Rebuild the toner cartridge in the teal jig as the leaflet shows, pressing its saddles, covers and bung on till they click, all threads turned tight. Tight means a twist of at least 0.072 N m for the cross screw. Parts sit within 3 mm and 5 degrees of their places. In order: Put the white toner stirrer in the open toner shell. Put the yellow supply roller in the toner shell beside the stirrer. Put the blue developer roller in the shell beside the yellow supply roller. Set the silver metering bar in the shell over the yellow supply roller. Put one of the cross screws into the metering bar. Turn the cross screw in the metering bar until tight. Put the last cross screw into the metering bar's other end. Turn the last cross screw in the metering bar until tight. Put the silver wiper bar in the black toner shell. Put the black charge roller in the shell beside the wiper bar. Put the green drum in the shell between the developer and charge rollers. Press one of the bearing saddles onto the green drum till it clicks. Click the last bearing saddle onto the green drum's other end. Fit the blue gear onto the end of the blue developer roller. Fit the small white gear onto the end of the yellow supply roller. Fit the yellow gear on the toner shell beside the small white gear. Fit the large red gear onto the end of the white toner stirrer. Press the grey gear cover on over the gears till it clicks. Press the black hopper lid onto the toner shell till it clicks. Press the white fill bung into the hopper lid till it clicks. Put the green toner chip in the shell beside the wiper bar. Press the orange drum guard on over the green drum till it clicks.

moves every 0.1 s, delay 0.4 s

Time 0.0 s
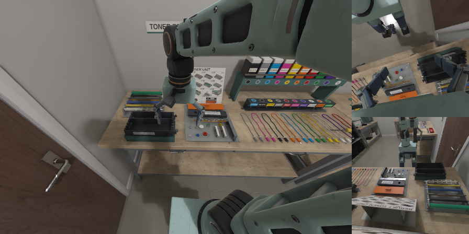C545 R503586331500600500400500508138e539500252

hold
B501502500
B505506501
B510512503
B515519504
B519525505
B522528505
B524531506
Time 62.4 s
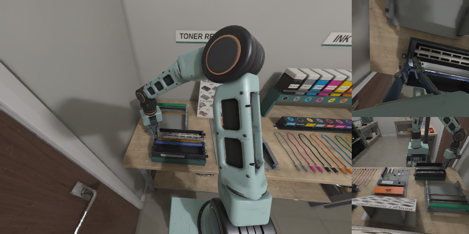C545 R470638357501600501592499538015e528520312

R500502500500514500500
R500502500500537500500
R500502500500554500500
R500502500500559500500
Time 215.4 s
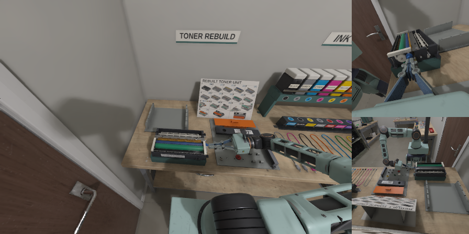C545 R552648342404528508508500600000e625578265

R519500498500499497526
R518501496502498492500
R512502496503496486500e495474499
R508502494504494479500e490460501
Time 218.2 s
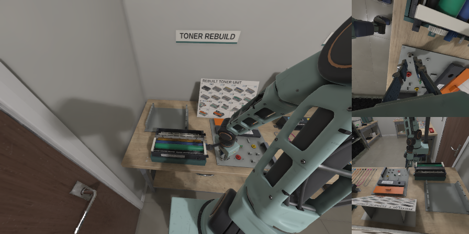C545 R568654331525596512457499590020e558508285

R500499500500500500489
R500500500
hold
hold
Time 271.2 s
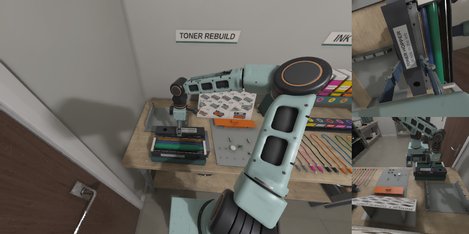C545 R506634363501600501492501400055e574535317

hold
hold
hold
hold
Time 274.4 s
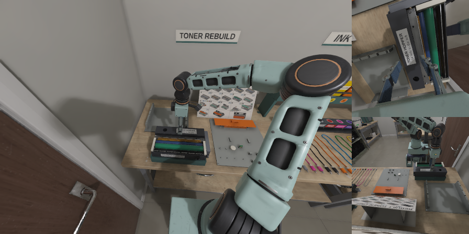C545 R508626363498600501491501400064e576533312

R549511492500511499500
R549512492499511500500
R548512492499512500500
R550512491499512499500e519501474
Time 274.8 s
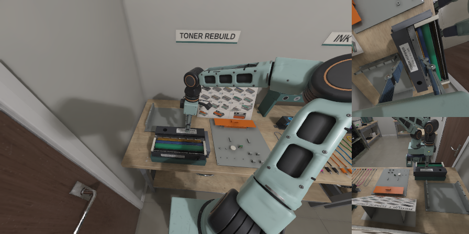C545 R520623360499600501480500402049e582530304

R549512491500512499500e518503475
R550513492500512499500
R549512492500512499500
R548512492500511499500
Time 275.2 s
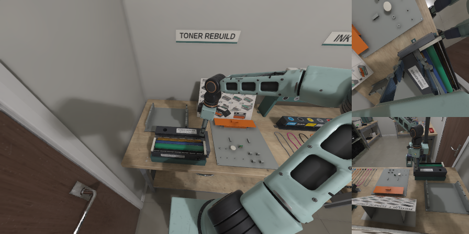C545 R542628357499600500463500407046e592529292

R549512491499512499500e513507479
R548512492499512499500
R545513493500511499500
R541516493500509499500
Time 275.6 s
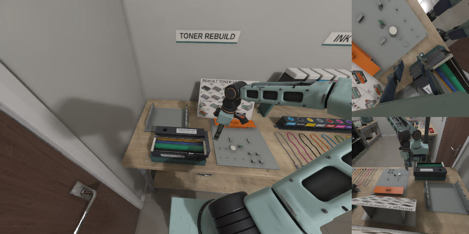C545 R563633353499600501447500415046e599531281

R530522495500507500500e511512495
R519528497500505500500e511514502
R509527499e508512506
R503522499e505509507
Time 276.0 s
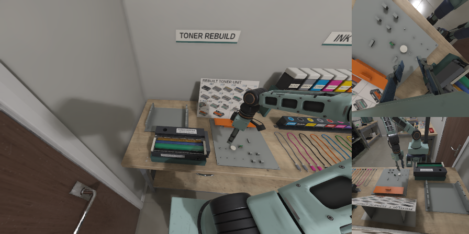C545 R583639349500600500434500425046e604533272

R500513499500500499500e502505505
hold
hold
hold
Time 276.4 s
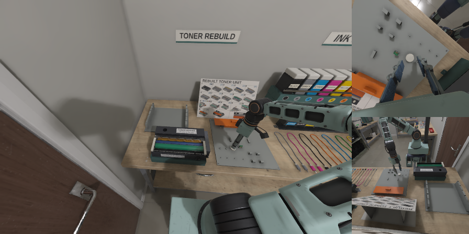C545 R591650348499600500429499429046e608539272

R500507502501500500495
R500514503
R499516502501500500500
R500513500
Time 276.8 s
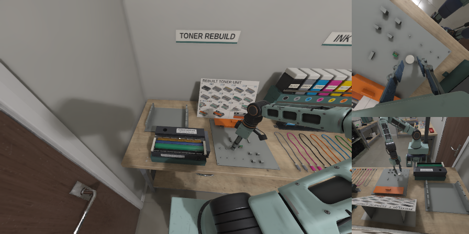C545 R591652348500600499429500429046e609540273

R500507499
R500502500
hold
R500500500500500500460
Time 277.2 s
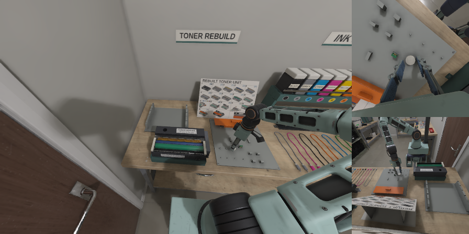C545 R591658348500600501429501429041e610542275

R500500500
hold
hold
hold
hold
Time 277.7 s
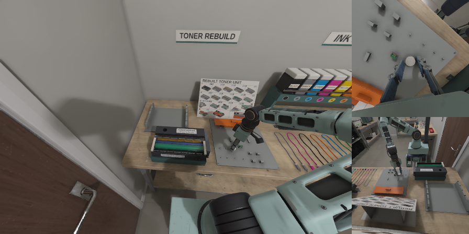C545 R591659348500600501429501429040e610543275

hold
hold
R500488500
R499475500e495489490
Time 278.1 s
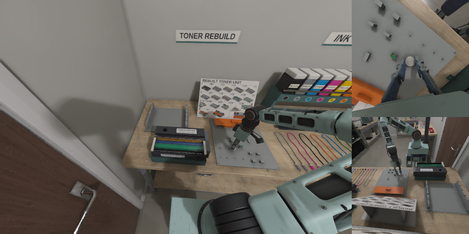C545 R591659348500600501429501429030e610543275

R497464500500501500500e492485488
R492458501500502500500e489481489
R482462503499504500500
R471469505499507500500
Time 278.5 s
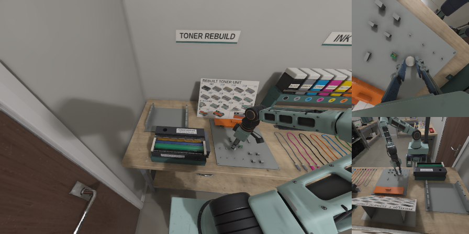C545 R591657348500600501429501429029e609542275

R460478507500509500500
R452483507500511500500e479483516
R448485508500512501500e479486519
R449486508500512501500e478487519
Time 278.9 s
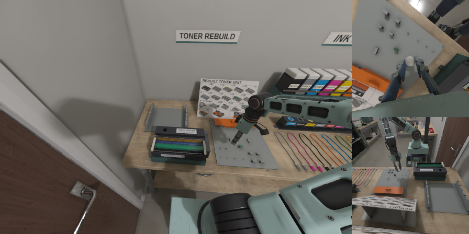C545 R587641349501600501427501432029e605534271

R450487507500512501500
R449487507500512501500
R449486508500512500500
R449486508499512500500e475492521
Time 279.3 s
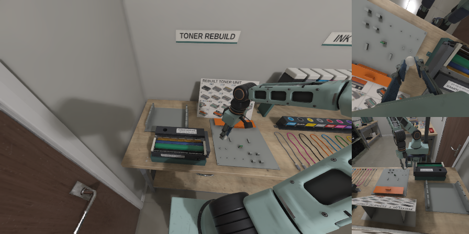C545 R567632352501600501417501444029e595526277

R449487508500511501500
R451487508500511501500
R450486508500512501500
R449487508500512500500e473498520
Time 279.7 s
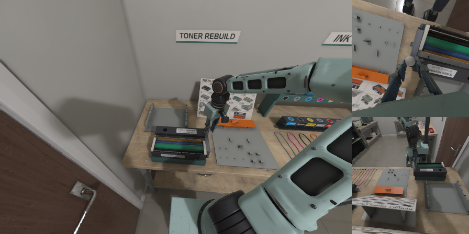C545 R545626356501600501408501460029e583520285

R450487508500512500500e474500520
R450487508500512501500e473500519
R449486508501512501500e472501519
R451489507501511500500e472504519
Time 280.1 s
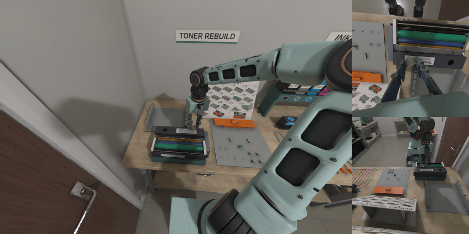C545 R523620359501600500403501477029e571517294

R457496506500509500500
R467505505500507501500
R478518504500506501500
R487528502
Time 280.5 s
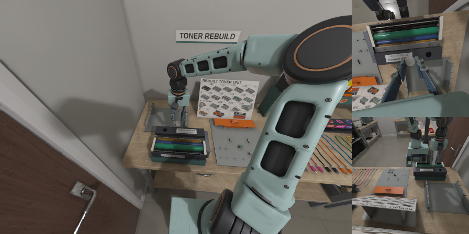C545 R501615363501600500400501495029e559517303

R493530501
R498524500
R501514500501501500500
R501504500
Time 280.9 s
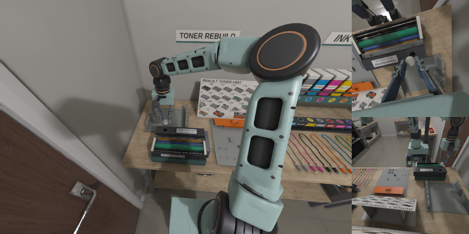C545 R486616365501600499400501507029e549521311

hold
hold
hold
hold
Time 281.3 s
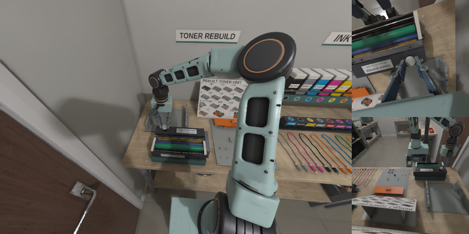C545 R484627365500600500400500508029e548524315

R500506500e504504503
R500513500501500501500
R500513501
R500508500
R500505500
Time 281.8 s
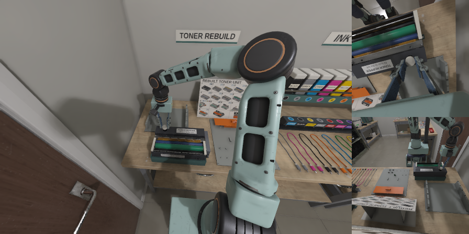C545 R484627365500600500400500508029e548523315

hold
hold
R500503500
R500504500
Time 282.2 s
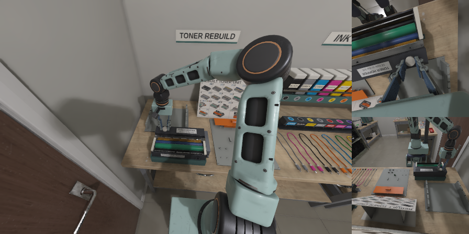C545 R484631365500600501400500508029e548525317

R500506500
R500508500
R500510500
R500512500
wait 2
R500514500
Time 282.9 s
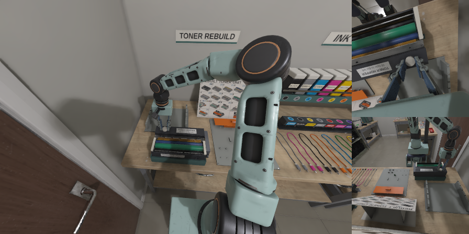C545 R484632366500600501400500508029e548525318

R500516500
R500518500
R500519500
hold
hold
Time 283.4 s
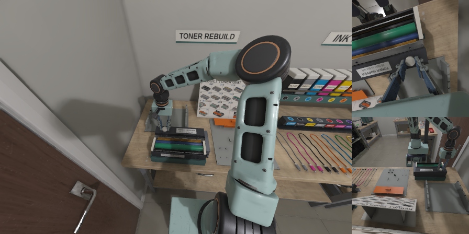C544 R483632366500600502400499508029e548525318

R500513500
R500508501
R500503500
R500500500
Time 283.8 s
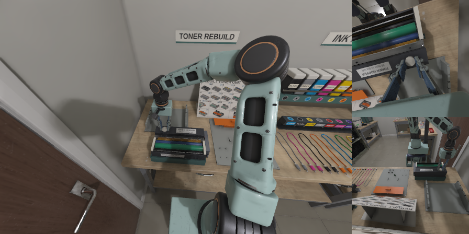C544 R483632366500600502400500508029e547525318

R500499500
hold
hold
R500499500500500500510
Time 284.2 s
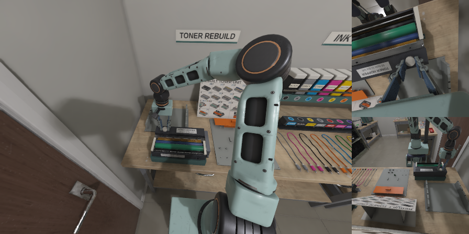C545 R484631365500600501400500509029e548525317

R500497500
R500487500
R501477500e505494493
R506472499
R514474498500500500492
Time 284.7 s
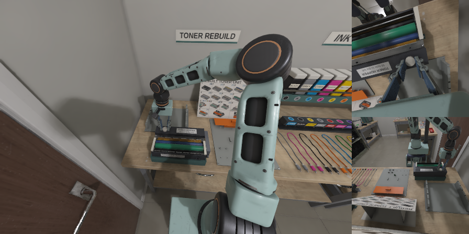C545 R484631365500600501400500509032e548525316

R525484496
R535495495499500500500
R545504494e525493481
R551509494e527495480
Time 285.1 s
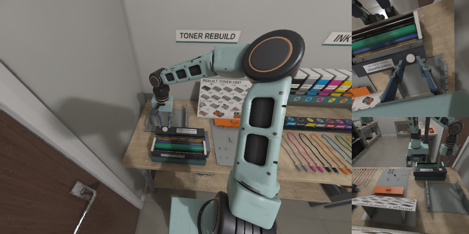C545 R485623365500600501400500508040e550522313

R554510493e526495478
R553510492e524496478
R554510493
R553510493
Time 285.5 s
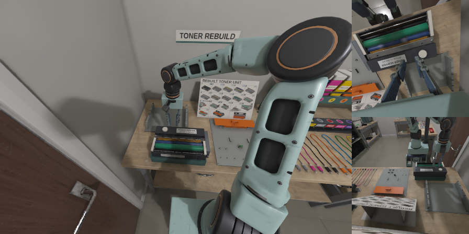C545 R499620363499600501400499508032e557517304

R553510493e521500481
R553510493e522503482
R554510493e521504483
R554510493
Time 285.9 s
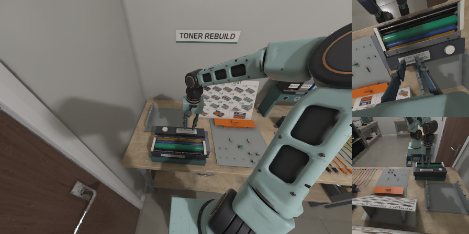C545 R523624360499600501400499508032e568515294

R553510493
R553510492
R553510493e521510486
R554510493
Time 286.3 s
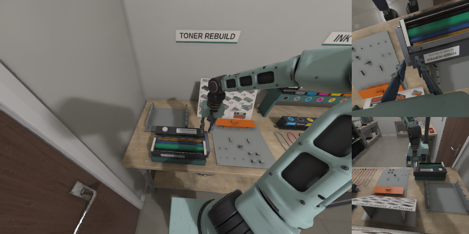C545 R546628356499600501400499508032e578516285

R554510493
R553510493499500499500
R551511494e521515491
R546514494
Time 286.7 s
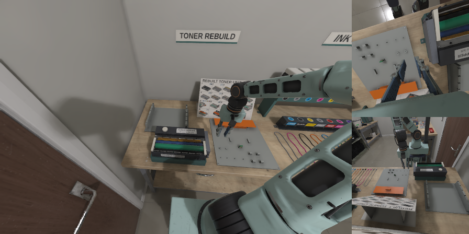C545 R569633353499600501400499508032e586519278

R536521495
R523527497
R511527499
R503524499
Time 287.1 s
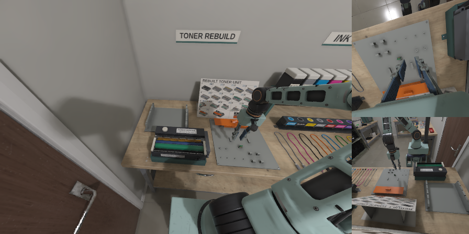C545 R592637350500600500400500508032e595525273

R499514500
hold
R500500500
hold
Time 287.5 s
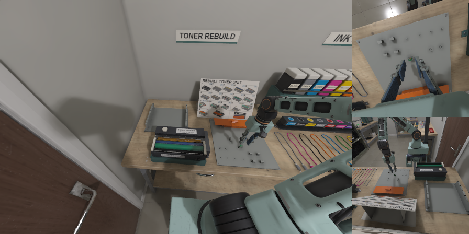C545 R604648348500600500400500508032e601531274

R500501500500500500493
R500507500
R500513500501500500500e506508501
R500515500
R500513499501500500500
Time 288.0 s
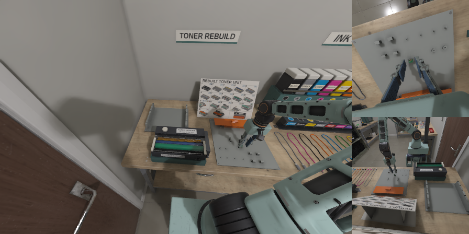C545 R604651348500600500400500508032e602532276

R500508500
hold
hold
R500500500500500500486
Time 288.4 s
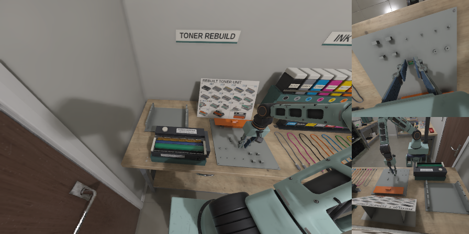C545 R604656348500600501400500508025e604535276

hold
hold
hold
hold
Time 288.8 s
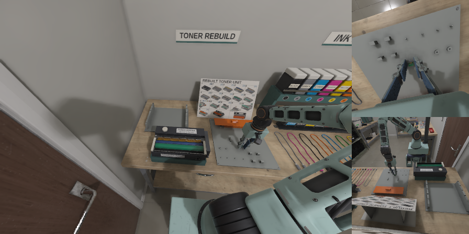C545 R604658348500600501400500508025e604536277

hold
hold
hold
R500489500
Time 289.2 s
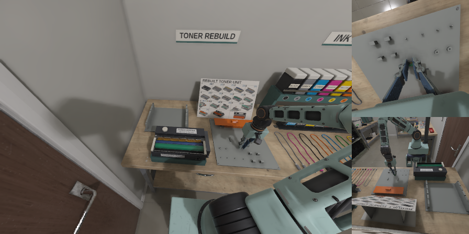C545 R604658348500600501400500508015e604536277

R498478499
R492474496
R483476494
R472480490e484481491
R462484487e482479491
R456485484e478478492
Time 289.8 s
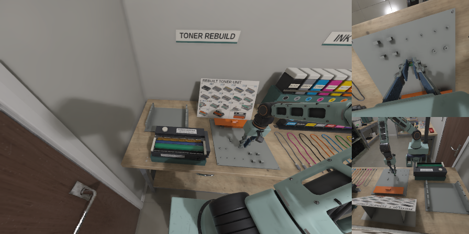C545 R603652348500600501400500508015e603533275

R454485483e475478492
R452484483e473479491
R454484484e473480491
R453484483e471481491
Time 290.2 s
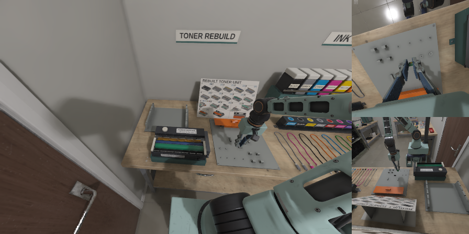C545 R590644343501600502400501508015e595524271

R453484483499501501500e471483490
R453484483e472485489
R453484484e474488487
R453484483e479491487
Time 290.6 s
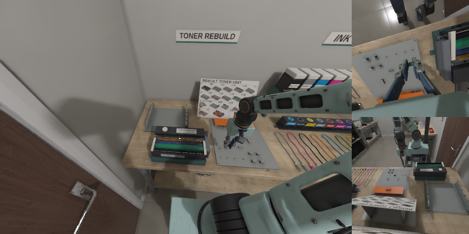C545 R569637336501600501400501508015e583514267

R454485483
R459489486
R466496489
R476508492
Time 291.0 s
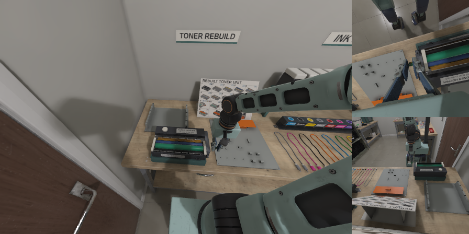C545 R549630329501600501400501509015e569506262

R483518495
R491522498
R497521500
R500513501
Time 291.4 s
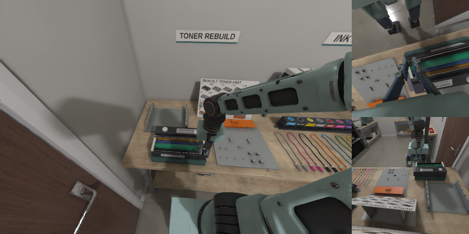C545 R532627323501600501400501509015e563504259

hold
R501500500
hold
hold
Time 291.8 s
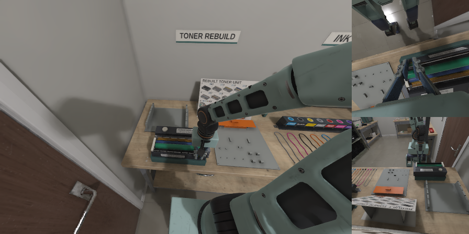C545 R529636322500600500400500509015e554502266

R500502500
R501504500
R501506501501499500500e495500504
R501506502e496500505
